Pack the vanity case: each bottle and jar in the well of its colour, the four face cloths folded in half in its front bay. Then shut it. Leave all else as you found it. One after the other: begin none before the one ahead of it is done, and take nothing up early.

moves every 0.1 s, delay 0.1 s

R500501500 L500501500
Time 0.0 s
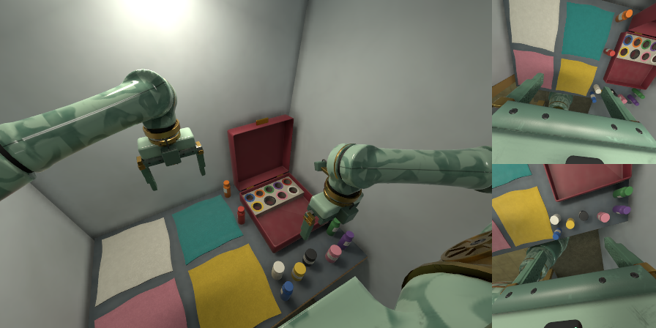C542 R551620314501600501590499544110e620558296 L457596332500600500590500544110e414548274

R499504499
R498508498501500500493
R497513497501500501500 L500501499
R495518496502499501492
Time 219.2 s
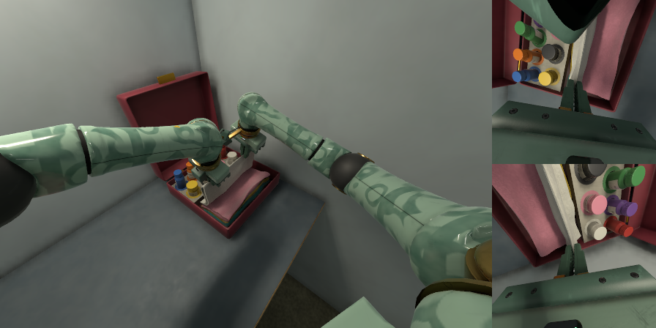C542 R500616382490595529423475559004e562582322 L474616348494594533577526441004e435541276

R509513493 L509513492
R509512493 L509512492
R509512493 L508512492
R509512493 L508513492e501508500
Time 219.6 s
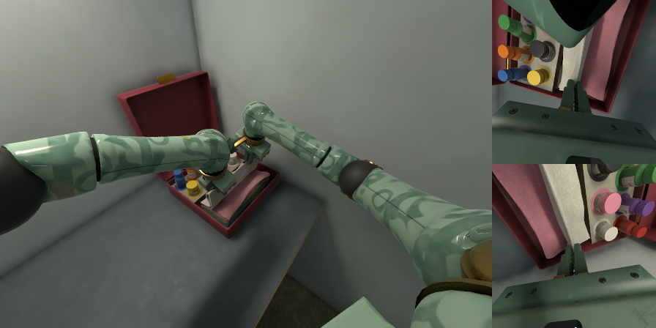C542 R504621379491595529423474558004e567585320 L478621345494594533577526441004e437543277

R509513493 L509513492e501510500
R509513493 L508513492
R509512493 L509512492
R508511493 L508511492e503508501
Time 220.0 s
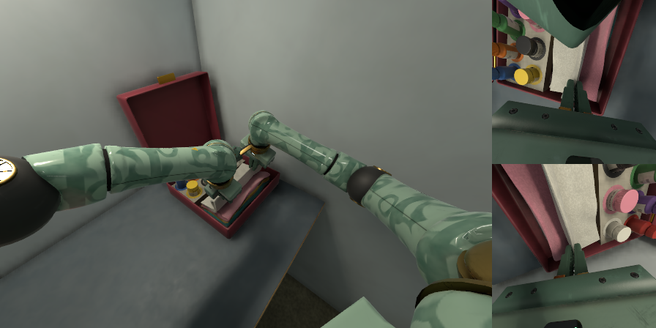C542 R508626376491595529423475558004e571588318 L482626342494594533577526441004e438547277

R508510494 L507511493500500500500e500510500
R507510495 L506510494e500510500
R506509495500500500500 L507509493499500500500
R507508495 L507509493
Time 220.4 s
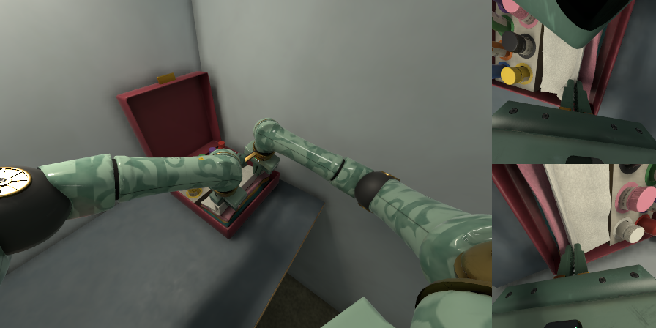C542 R511630373491595529423475558004e575590316 L485630340494594533577525441004e438551277

R507508495499500499500 L506509494
R506507495 L505508495500500499500
R503505497 L503506496
hold
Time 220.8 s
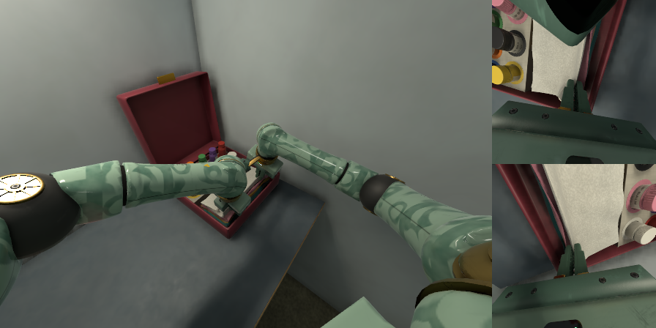C542 R514632371492596528423476559004e577590315 L487632338496594532577524441004e439553277

hold
hold
hold
R500501500502500501500 L500501498501499502500
R501500499503500503500 L501501497502499503500e502500500
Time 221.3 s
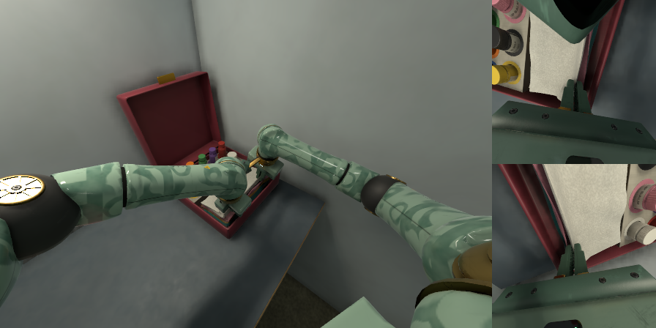C542 R514633371491595528423475558004e578590315 L488633338495594533577525442004e440553277

R502500499503499504500 L503500497502499504500
R502501499503498504500 L503500497503498505500e506503500
R501501499504498505500 L503501496504498506500
R501500499504499505500 L503501496504498505500e506503500
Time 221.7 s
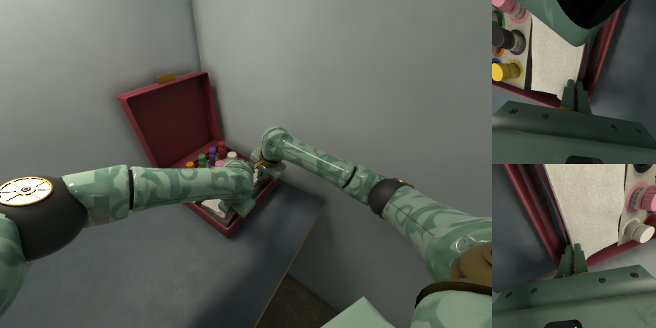C542 R515633371485593532423468555004e582591312 L489633337488592537577532444004e442554277

R501499499503499504500 L503500497503498504500e505504500
R501500499503499503500 L503501497502499503500
Le502505500
L501501498
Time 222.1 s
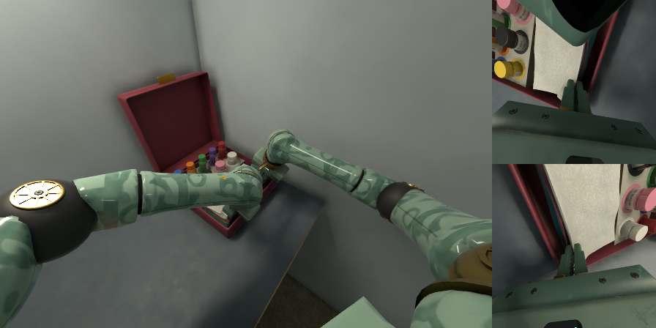C542 R515632371480592535424463553004e585592311 L490632336484590539576537447004e443556277

L500501498500499501500
hold
L500501499500500501500
hold
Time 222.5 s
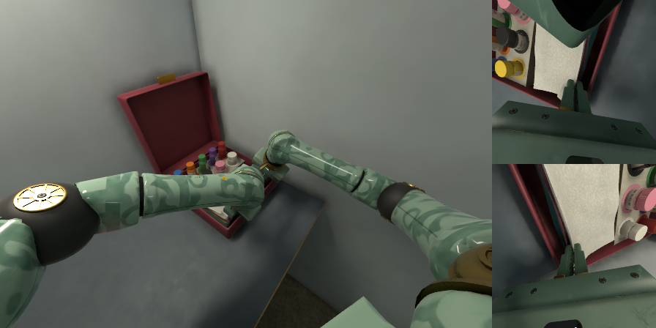C542 R515632371480592535424463553004e585592311 L490632336483590539576537447004e443556277

hold
R500501500500500501518 L500502498500500500518
hold
hold
hold
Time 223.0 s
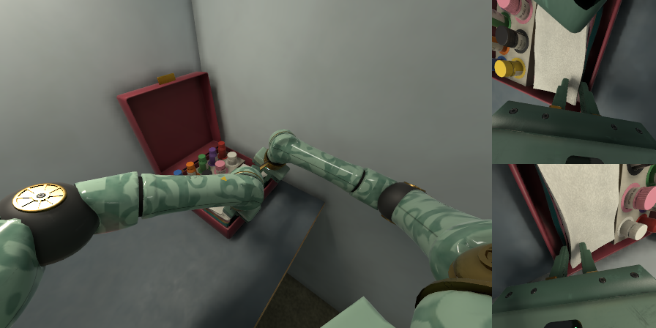C542 R515632371480591535424463553022e585592311 L490633336483590539576537447022e443557277

R499500499 L500500500
R499496498 L500496499
R500492498500500500503 L500491498500500500503
R500488497 L500488498
R499486497 L500486497
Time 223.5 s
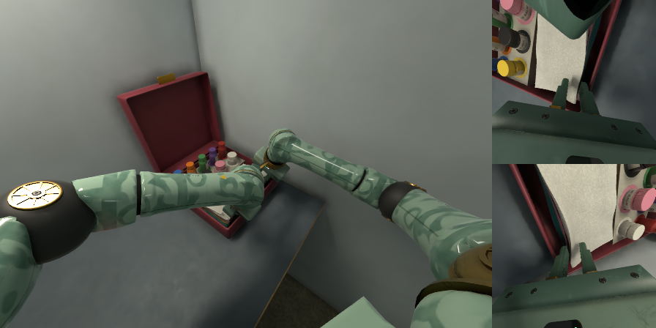C542 R515630370480591535424463553025e586590311 L490630335483590539576537447025e442554278

R498486497500500499500 L498486496
R497487496499500499507 L496487496499500499507
R496488494496500497500 L494488496496500497500
R495488493494501495506 L494489494493501495506
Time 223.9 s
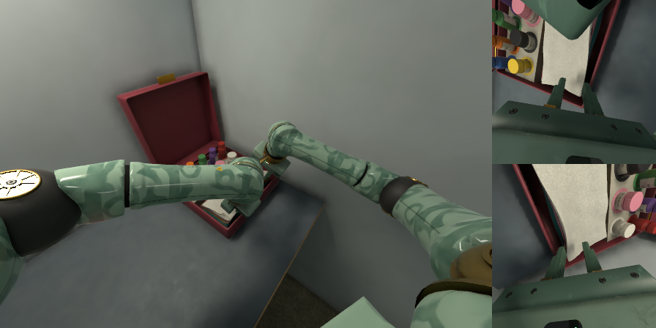C542 R514623369482593533423465554032e584588314 L489623334485592537577534446032e438550277

R494487492493501494500 L492488493492501494500
R493486491492501494505 L491486492492501494505
R492486490492501494500 L491486492493501494500
R493487492493501494500 L491487493493501495500
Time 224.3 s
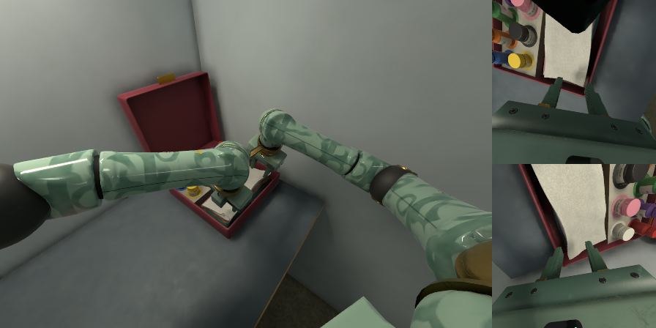C542 R511617365489596524422477558043e578582319 L485617331493596528578522442043e430547276

R494490494495500495500 L492490495495501496500
R497493495496500497500 L495494496496500497500
L498498497
R500500499499500500503 L500499499499500500503
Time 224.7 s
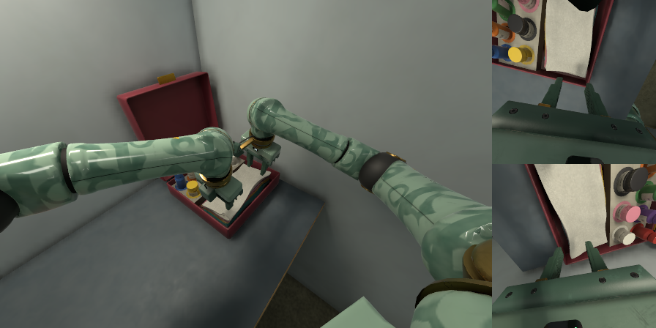C542 R509613363495598517421486560043e574579322 L483613329499598521579514440043e427546275

R500501500500500500500
hold
hold
R500501499
hold
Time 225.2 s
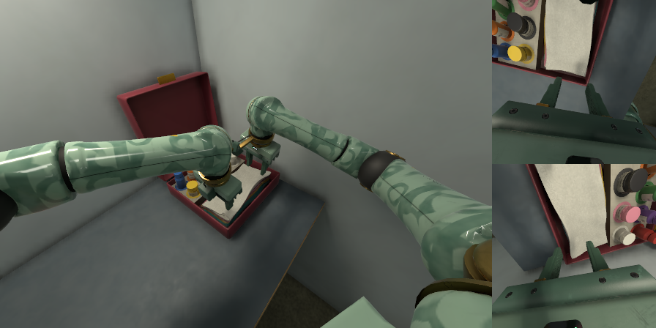C542 R509613363495598517421486560046e574579322 L483613329499598521579514440046e427546275

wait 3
L500501499
hold
hold
R499499500499501500500 L498501498
R497497500498503501503 L497500497
R495495500498505503500 L495500497
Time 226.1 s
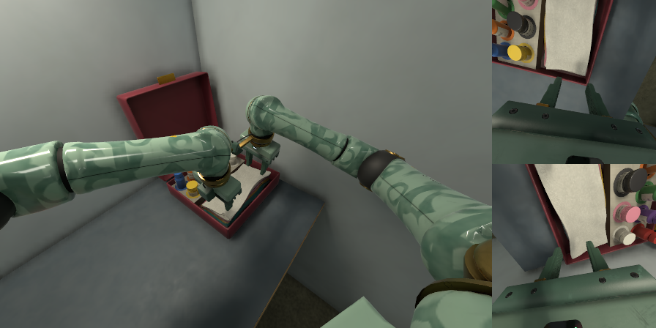C542 R508612363495599516423486562049e573578322 L482613328499598521579514440046e426546275

R494493500497507504503 L493499496499500499500
R492490501496509505500 L491499494498499499500
R489488501495510505504 L489498492498499499500
R488486501494511506500 L487498492498499498500
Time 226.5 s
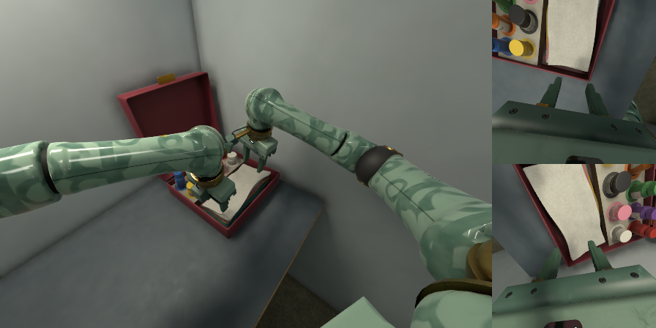C542 R505608363490599511432485572056e571575324 L478612326500598519579512440046e421545273

R488486501494512507505 L486498492
R488485501494513507500 L486499492498499499500
R488485501494512507504e492494504 L487498491498499499500
R488485502494512507500 L487498491498500498500
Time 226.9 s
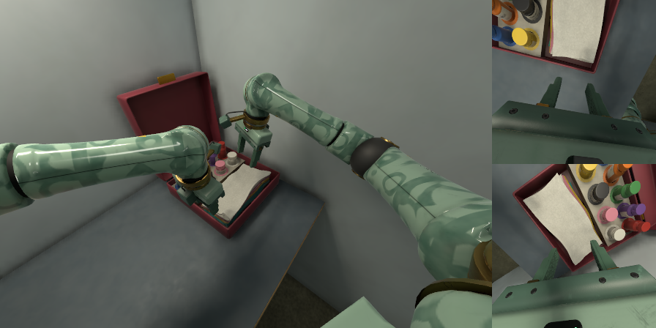C542 R500601364481598504448486585065e568572326 L472611322502599516580508441046e414544271

R487485502493512507504 L486498492498500498500
R486483502493513507500 L486498492498499499500
R486483502494513507505 L487498491498499499500
R486482503494512507500 L488498491498499499500
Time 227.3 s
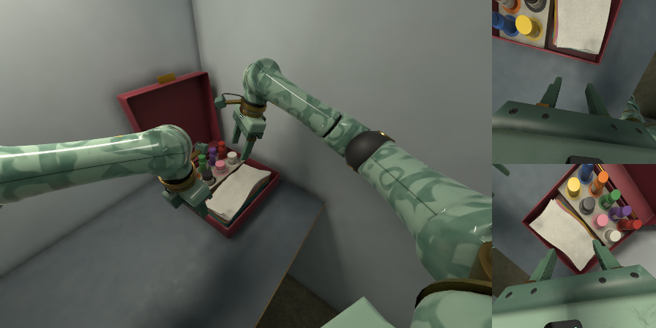C542 R494594365471596499467491594074e565568327 L466610319504599514581505442046e408543267

R485482504494512507504 L488499492498499499500
R484483505494513507500 L488499493498500499500
R484483506494513507503 L490500492498500498500
R484483507496512508500 L490500492498499499500
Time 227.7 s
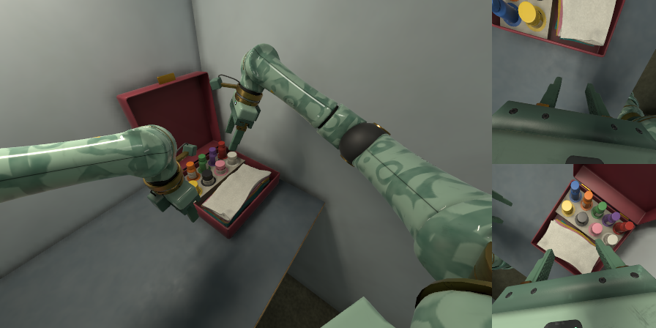C542 R487586367461592497486498599081e561565329 L461609315507599511581501442046e403543264

R484483508499512509500 L489500492
R483484510501512510500 L490500492499499500500
R482484511503511510504 L490501491499498500500
R481483513504511510500 L490502491
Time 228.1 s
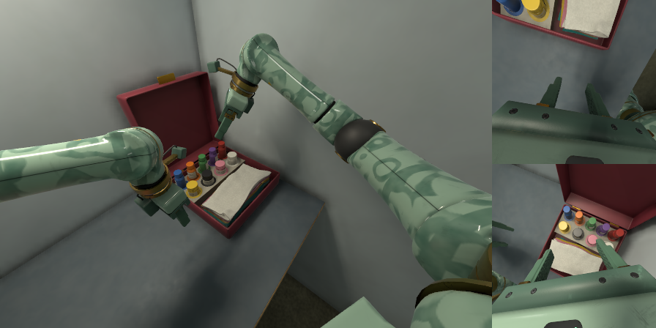C542 R478577373447585506506496600085e558564329 L456609311507599510583500444046e399543261

R481482514504512511500 L490502492500498500500
R480481515503512511500 L490502491
R479480516503511511503 L490502491499499501500
R478480516504511511500 L491502492499499501500
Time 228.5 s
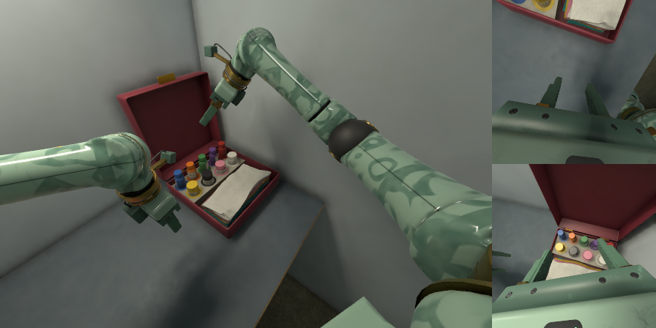C542 R470570379438576518522495597088e554564329 L453609308506599509584500445046e395542258

R479480516504512510500 L492502492499498500500
R479480516504512510500 L493502492
R479479517504512511504 L492502493499499501500
R480479516504512511500 L493502493499499501500
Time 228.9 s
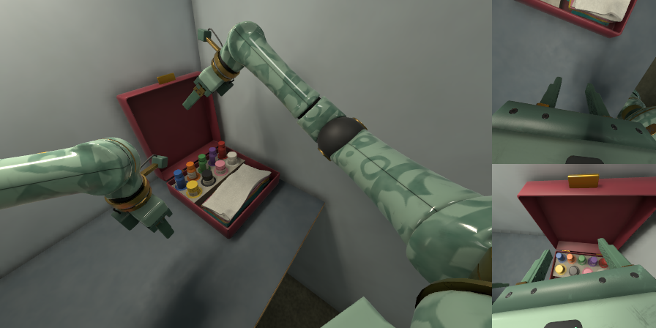C542 R461561386431565533539495592092e548562329 L449610305505600508585500447046e392542255

R481480516503512511500 L494502494500498500500
R482481515503511510500 L495502494500498500500
R483482513504511510503 L495502495
R488487510503510509500 L496501496499499501500
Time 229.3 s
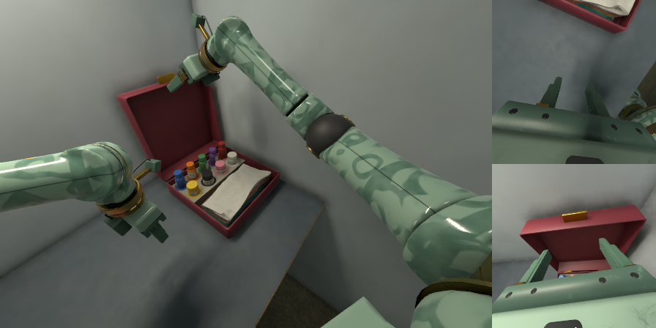C542 R452551393429551549556499583095e541560328 L446610303505600508586500449046e390542253

R493493507502507507500 L496501496
R491496508502504504500 L496502495
R486496510 L495502494
R483499511 L496502495
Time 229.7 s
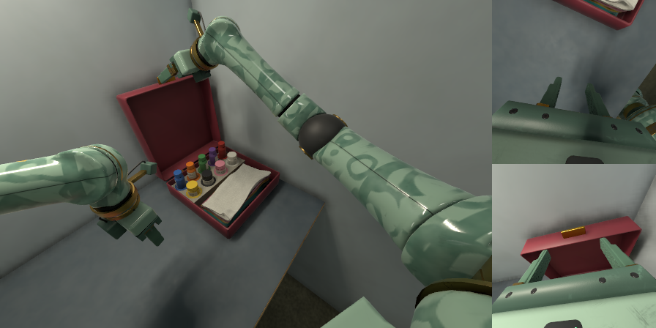C542 R448549397430547553561500580095e536559327 L445611301504600508586500450046e388542251

R485502511 L498501498
R489504509
R493502506
R496502503
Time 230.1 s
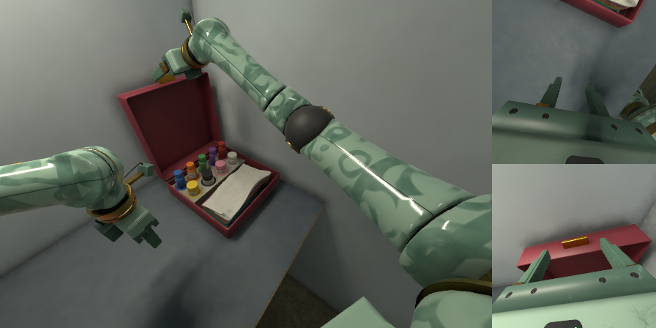C542 R443550401430547553560500580095e529555326 L444611300504600507586500450046e388542251

R498501501 L500501499
hold
R500500500
hold
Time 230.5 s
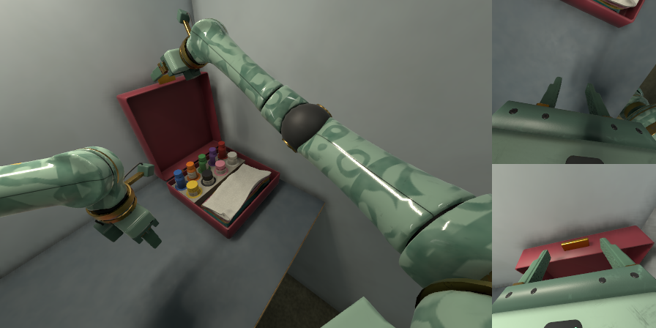C542 R442550401430547554561500580095e528554325 L444611300504600508586500450046e388542251

hold
hold
R498503501500500500497
R495505504500500500496
R493506506500500500496
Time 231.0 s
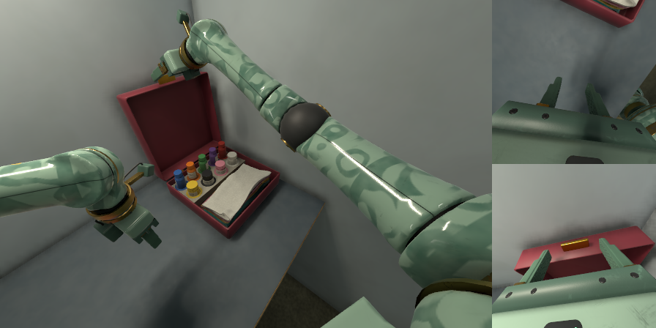C542 R441551402430547553560500580091e527553325 L444611300504600508586500450046e388542251

R492506507
R491505508500500500496
R492506508
R493505507501501500496
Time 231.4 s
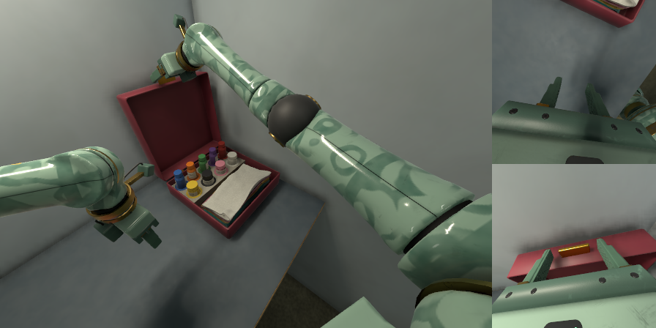C542 R437554406429547553560500580084e519547321 L444611300504600508586500450046e388542251

R495505505
R497504502
hold
hold
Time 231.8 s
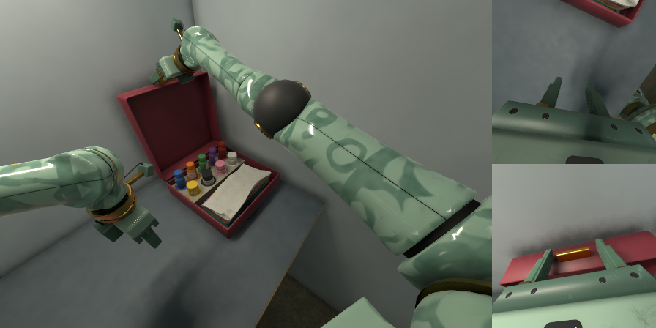C542 R436555407430546554561500579080e514541318 L444611300504600508586500450046e388542251

R501500500500500500496
hold
R500501499500500500496
R501501499
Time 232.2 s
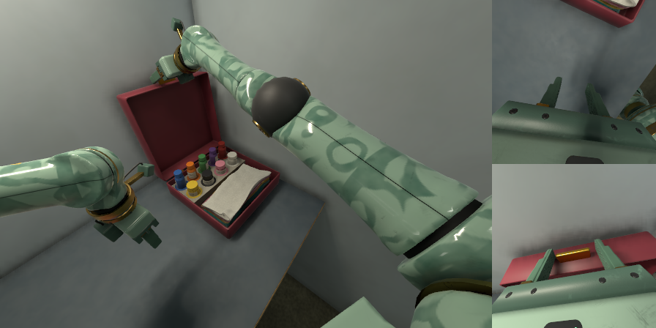C542 R436555407430546554561500579072e514541318 L444611300504600508586500450046e388542251

R501501499500500500496
hold
R501501499500500500496
hold
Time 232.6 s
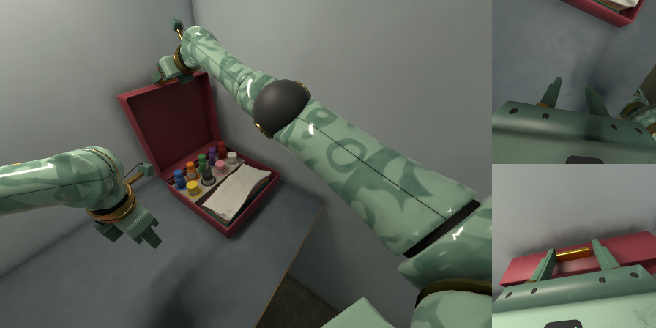C542 R436555407430547554561500579064e515542319 L444611300504600508586500450046e388542251

R500500500500500500496
hold
R501500500500500500496
hold
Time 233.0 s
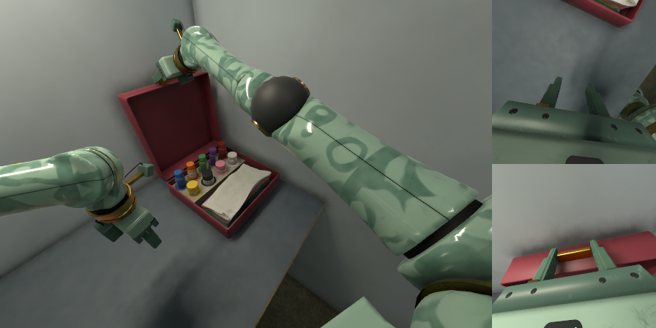C542 R436555407430547554560500580060e514540318 L444611300504600508586500450046e388542251

R502500500500500500496
hold
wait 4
R506497500
R510498495
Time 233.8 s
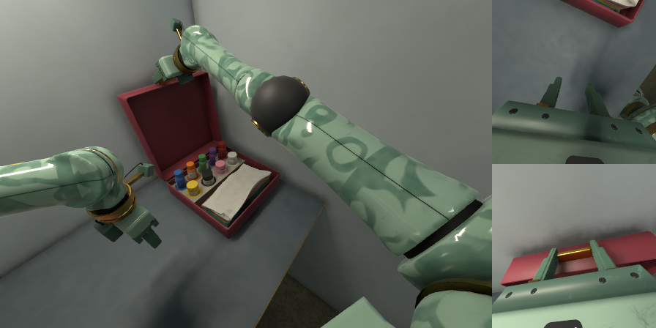C542 R436555407430547553560500580060e516542319 L444611300504600508586500450046e388542251

R515497490
R519497485
R521498484e534521512
R521499484
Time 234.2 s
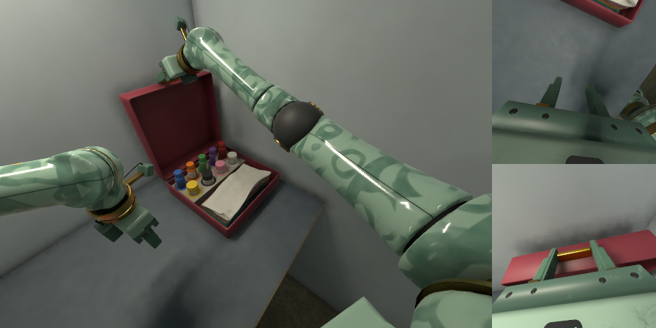C542 R442554403430546555561499579060e530556326 L444611300504600508586500450046e388542251

R521500484
R521501483
R521502484
R521503484
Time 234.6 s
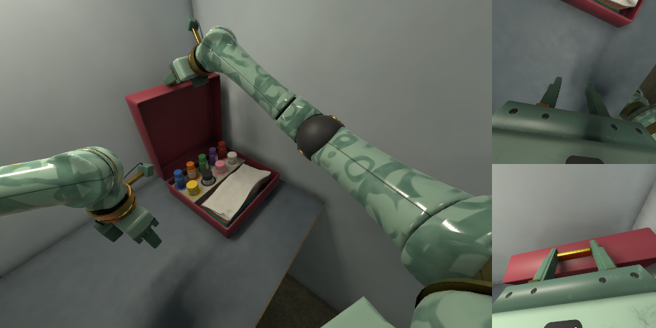C542 R451554395430546555561499579060e542563328 L444611300504600508586500450046e388542251

R520503484
R520504484
R520505484
R520506484
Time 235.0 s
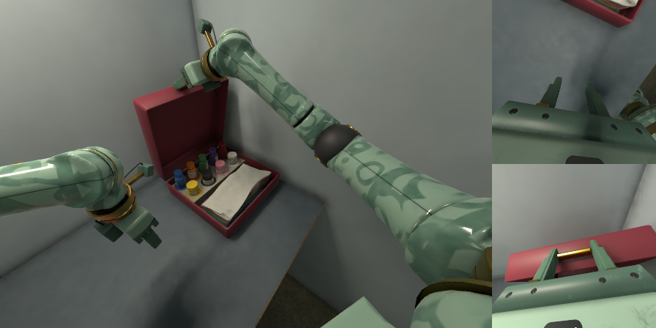C542 R459554389430546555561499579060e552568328 L444611300504600507586500450046e388542251

R520506484
R520507485
R519508485
R519509485
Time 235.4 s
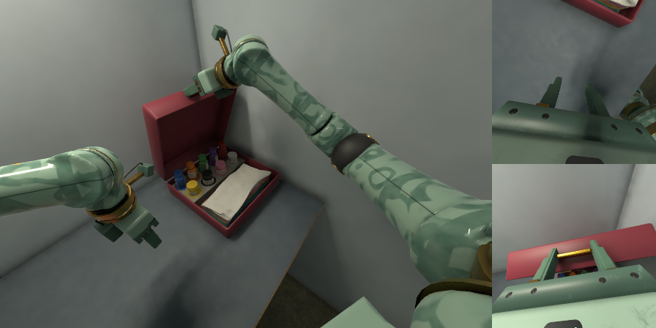C542 R467557383430546555561499579060e562572327 L444611300504600508586500450046e388542251

R519509485
R519510485
R519511485498500500500
R519512486
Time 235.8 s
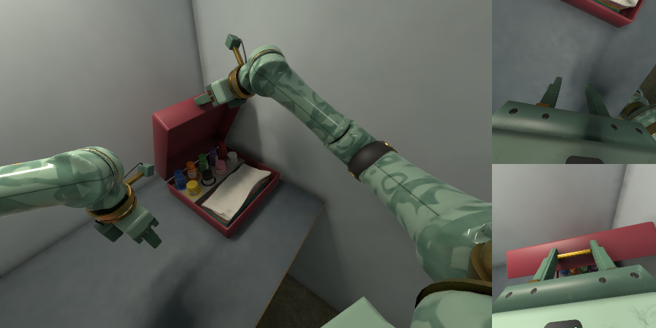C542 R475561377430546555561498579060e572575324 L444611300504600507586500450046e388542251

R518512486
R518513486
R517513487
R517514487
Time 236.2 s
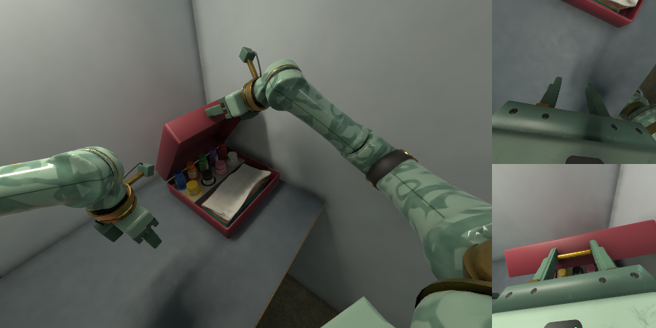C542 R482566371430546555561498579060e581578320 L444611300504600507586500450046e388542251

R517515487
R517515487
R516515488
R515514489
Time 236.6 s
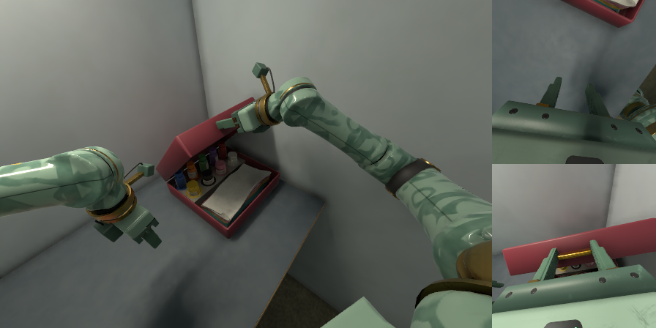C542 R489572366430546555561498579060e590580315 L444611300504600507586500450046e388542251

R512511491
R508507494
R505504496
hold
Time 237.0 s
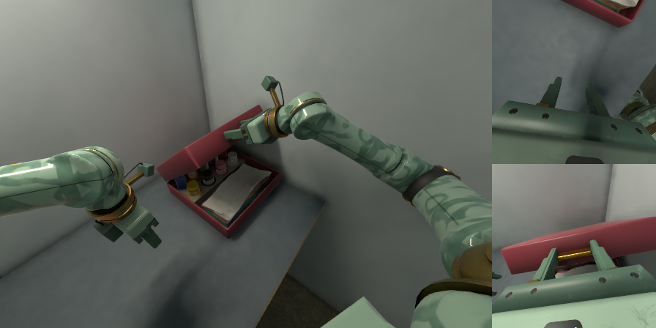C542 R493576363430546555561498579060e595580312 L444611300504600507586500450046e388542251

hold
R502500499
hold
hold
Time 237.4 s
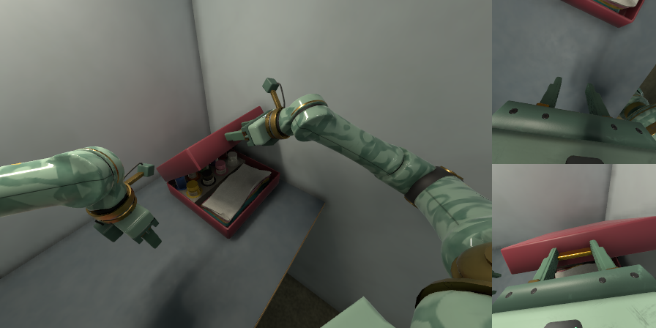C542 R493577362430546555561498579060e595581312 L444611300504600508586500450046e388542251

hold
R504502498
R507506495
R510511493
R512514491
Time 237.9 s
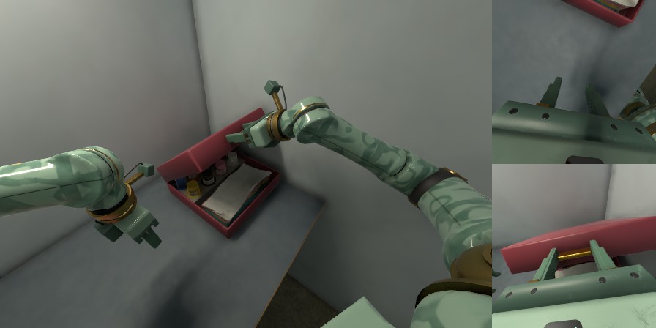C542 R495579361430546555561498579060e598581309 L444611300504600507586500450046e388542251

R513517490
R513518490
R513519490
R513520490
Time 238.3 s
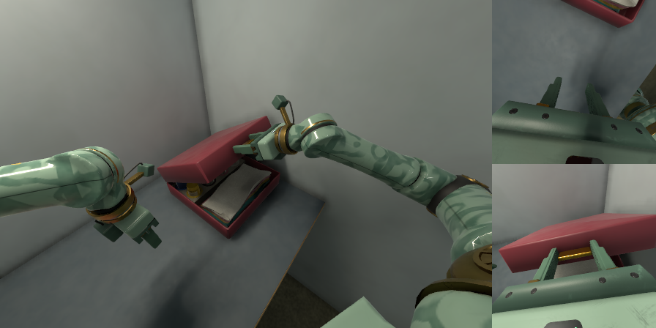C542 R500586357430546555561498579060e605581304 L444611300504600507586500450046e388542251

R513520491
R512520491
R511520491
R511521492
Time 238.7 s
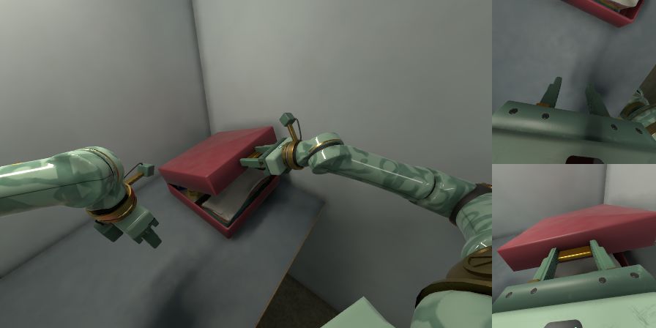C542 R504595354430546555561499579060e610581298 L444611300504600507586500450046e388542251

R510521492
R510522492
R509522493
R509521493
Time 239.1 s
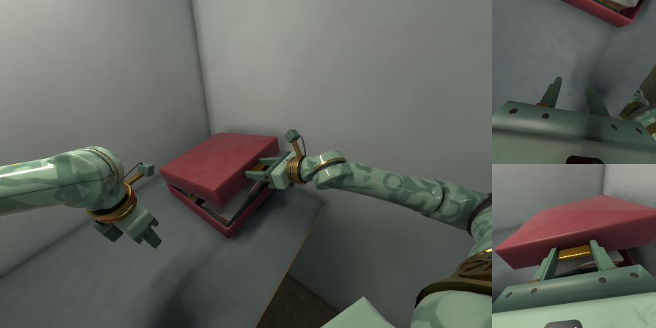C542 R508604351430546555561499579060e613582293 L444611300504600507586500450046e388542251

R508519494
R507517495
R506515495
R506515495
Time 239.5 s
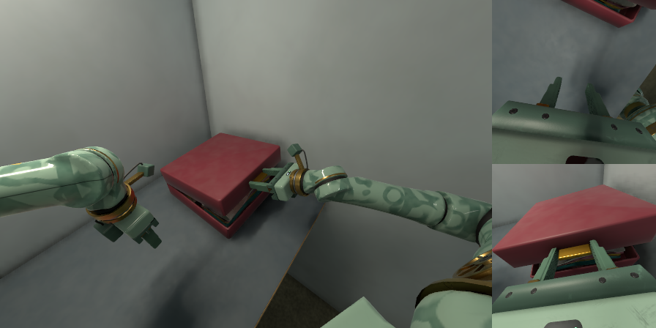C542 R510612350430546555561498579060e614584290 L444611300504600507586500450046e388542251

R505515496498500500500
R505514496
R505513496
R504512496
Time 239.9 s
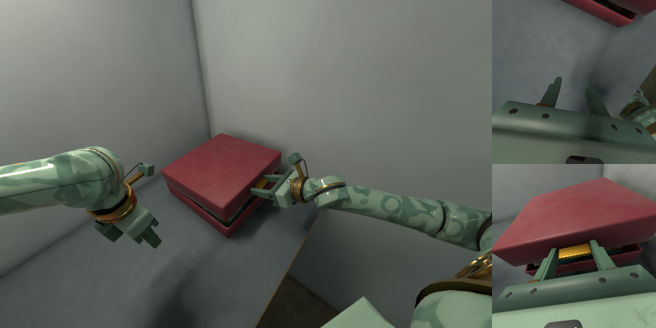C542 R511618349430546555561498579060e614587287 L444611300504600507586500450046e388542251

R504511497
R504510497
R504510497
R504510497
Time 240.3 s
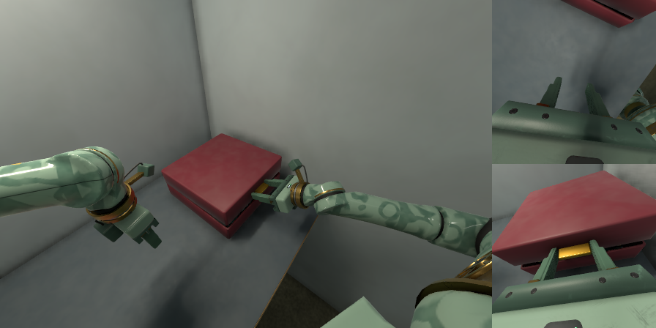C542 R512622348430547555561499579060e614589286 L444611300504600507586500450046e388542251

R503510497
R503508497
R503505498
R503503498
